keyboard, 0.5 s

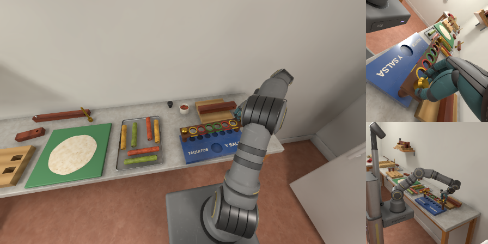R 279 510 455, 0 100 -1, -99 -1 -17, 20, tips 14 22 105, 18 55 105, 4 53 105. Base. Head -10 50. Camera 630, 0 77 64, 100 0 0

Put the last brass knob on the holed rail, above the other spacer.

> f5 i1 e14 x15
